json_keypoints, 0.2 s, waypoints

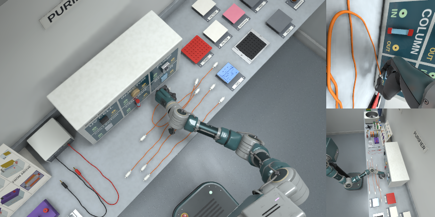R 648 -194 43, 35 -72 -61, 88 48 -6, 2, tips 18 34 106, 18 58 108, 6 45 64, -11 43 56, -22 42 52. Base. Camera 292 161 1483, 20 -19 -96, -66 -76 1
{"arm": {"points": [606.3, -107.7, 115.9, 638.2, -198.9, 43.9, 657.8, -188.2, 42.4], "thumb": [18.2, 34.1, 106.4], "index": [18.5, 58.1, 108.3], "middle": [6.4, 45.0, 63.5], "ring": [-10.6, 42.6, 56.4], "little": [-22.1, 41.9, 51.8]}, "base": [0.0, 0.0, 0.000]}

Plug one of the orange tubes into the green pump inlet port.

{"arm": {"points": [579.1, -106.7, 148.7, 622.8, -199.4, 85.3, 638.2, -187.2, 81.3], "thumb": [21.2, 59.1, 88.4], "index": [24.3, 34.0, 90.0], "middle": [6.4, 44.9, 62.5], "ring": [-10.7, 42.7, 56.2], "little": [-22.1, 41.9, 50.8]}, "base": [0.1, 0.0, 0.000]}
